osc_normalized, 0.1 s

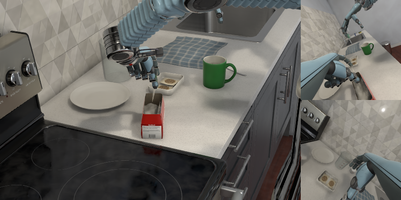R 454 -127 1170, 0 0 -100, 100 0 0, 108, tips 16 23 126, 25 155 127, 7 155 127, -11 156 122, -28 156 103. L 489 187 1073, -20 -7 -98, -31 95 0, 21, tips 30 -76 127, 26 -157 128, 7 -69 82, -9 -63 72, -21 -60 63. Camera -54 1335 1684, 38 -80 -47, -91 -42 -3

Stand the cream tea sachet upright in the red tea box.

[0.000, 0.000, 0.000, 0.000, 0.000, 0.000, -1.00, 0.000, 0.000, 0.000, 0.000, 0.000, 0.000, 0.000, 0.000, 0.000, 0.000, 0.000, 0.000, 0.000, 0.000, 0.000, -0.001, 0.001, -0.025, 0.001, -0.007, 0.007, 0.64, 0.000, 0.000, 0.000, 0.000, 0.000, 0.000, 0.000, 0.000, 0.000, 0.000, 0.000, 0.000, 0.000, 0.000, 0.000]
